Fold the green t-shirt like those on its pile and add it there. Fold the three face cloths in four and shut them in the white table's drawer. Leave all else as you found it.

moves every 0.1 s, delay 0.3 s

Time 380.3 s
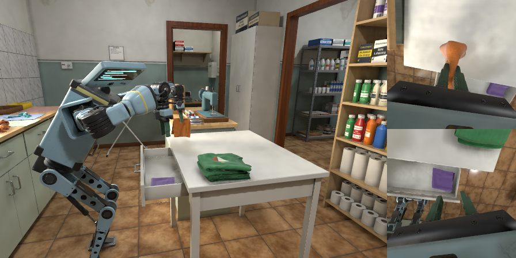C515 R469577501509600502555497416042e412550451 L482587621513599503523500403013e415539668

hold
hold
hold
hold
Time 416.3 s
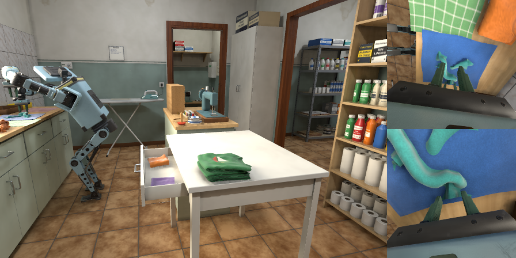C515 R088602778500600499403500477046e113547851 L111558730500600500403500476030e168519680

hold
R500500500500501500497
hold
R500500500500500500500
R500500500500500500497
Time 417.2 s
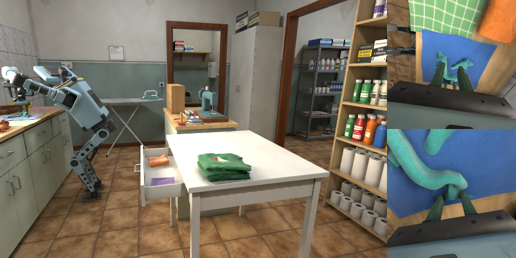C515 R088603778500600500402500478040e113548851 L111558730500600500403500476030e168519680

hold
R500500500500500500497
hold
R500500500500500500497
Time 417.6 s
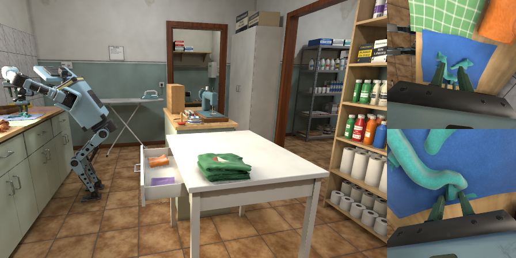C515 R088603778500600500403500478035e113548851 L111558730500600500403500476030e168519680

hold
R500500500500500500497
hold
R500500500500500500497
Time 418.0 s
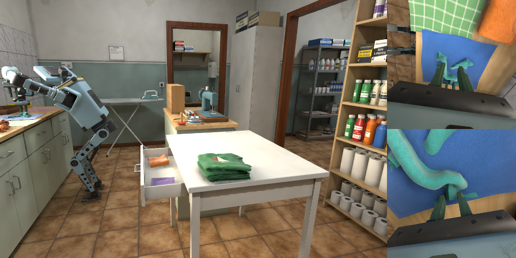C515 R088603778500600500403500478029e113548851 L111558730500600500403500476030e168519680

hold
R500500500500500500497
hold
R500500500500500500497
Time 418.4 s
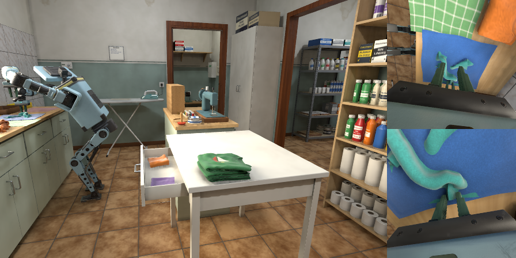C515 R088603778500600500402500478023e113548851 L111558730500600500403500476030e168519680

hold
R500500500500500500497
hold
R500500500500500500497
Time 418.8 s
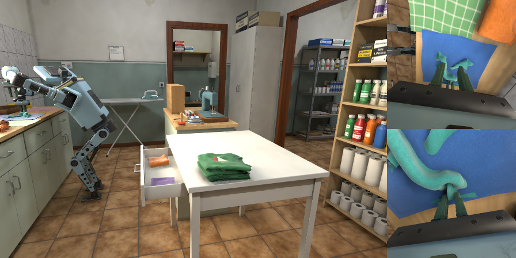C515 R088603778500600500403500478017e113548851 L111558730500600500403500476030e168519680

hold
R500500500500500500497
hold
R500500500500500500497
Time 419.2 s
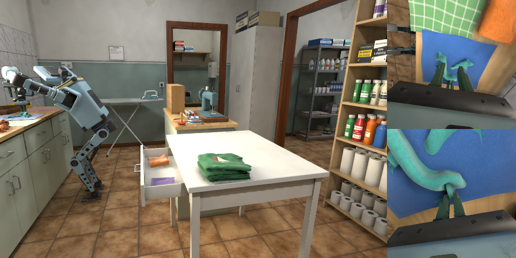C515 R088603778500600500402500478011e113548851 L111558730500600500403500476030e168519680

hold
hold
hold
hold
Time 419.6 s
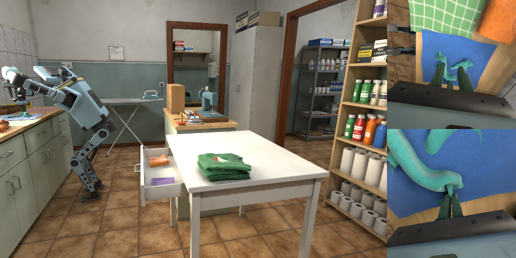C515 R088603778500600500402500478005e113548851 L111558730500600500403500476030e168519680

R500500500500500500507
hold
R500500500500500500507
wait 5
R499500503500500500505
R498500507
R498500511
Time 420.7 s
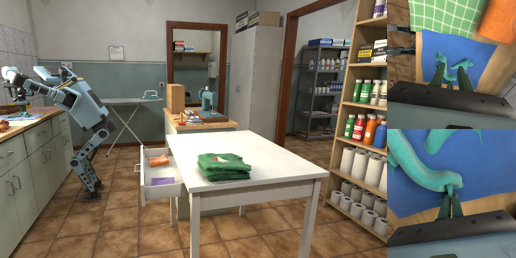C515 R088603778500600500402500478005e113548851 L111558730500600500403500476030e168519680

R498500514500499500500e501497511
R497500515
R497500515
R497500515
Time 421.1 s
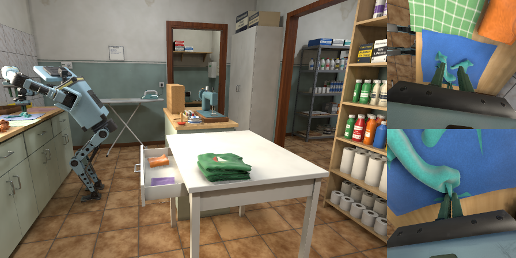C515 R087603783500600500403500477005e114548855 L111558730500600500403500476030e168519680

R496500516
R497500515
R497500515
R498500512
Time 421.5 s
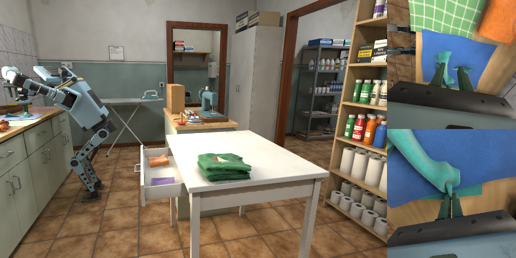C515 R086603790500600499403500477005e114548861 L111558730500600500403500476030e168519680

R498500508
R499500504
hold
hold
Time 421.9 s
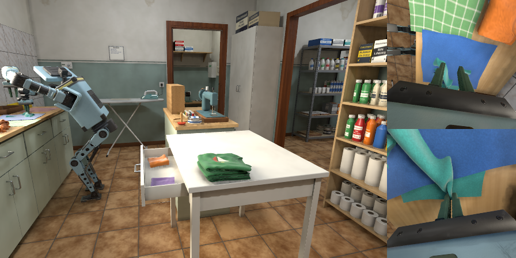C515 R085603795500600499403500477005e115548866 L111558730500600500403500476030e168519680

R500500503
R499500506
R498500510501500500500
R497500512
R497500513e503497510
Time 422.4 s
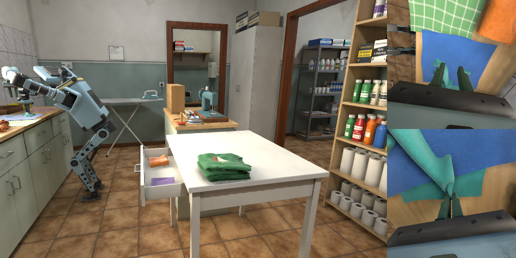C515 R085603796500600500403500477005e116548867 L111558730500600500403500476030e168519680

R497500513
R497499513
R497500514
R497500513
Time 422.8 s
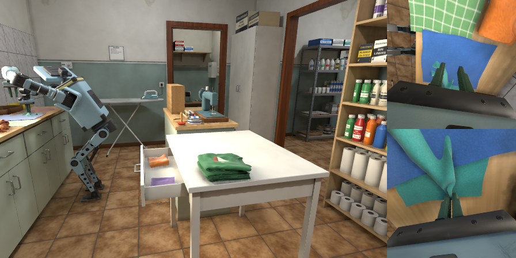C515 R083603801500600500403500477005e117548871 L111558730500600500403500476030e168519680

R497500512
R498500510
R499500508
R499500504
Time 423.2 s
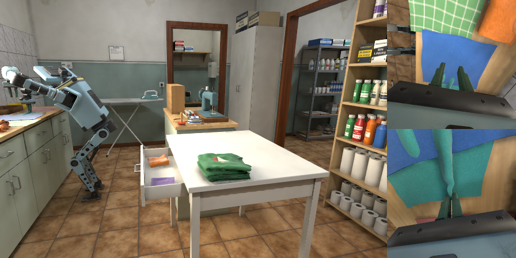C515 R082603807500600500403500477005e118548875 L111558730500600500403500476030e168519680

hold
hold
hold
hold
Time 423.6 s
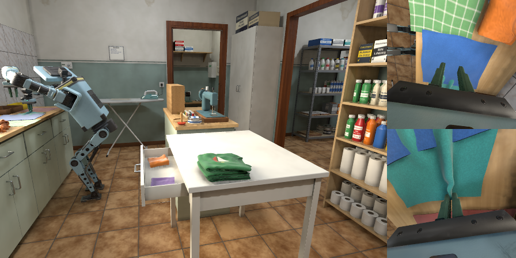C515 R082603810500600500403500477005e119549877 L111558730500600500403500476030e168519680

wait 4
R499500499500500500531
R499499499
hold
hold
hold
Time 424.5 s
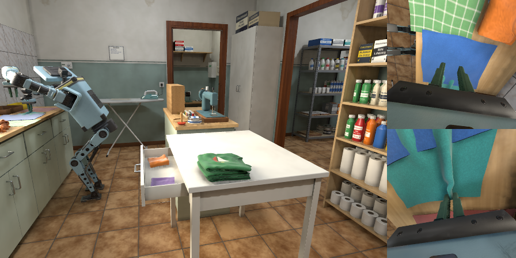C515 R081603810500600501403500477022e119549877 L111558730500600500403500476030e168519680

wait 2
R501490501500500500496
R501478501
R501470500499496500495e502485499
R500468499499492500500e502484498
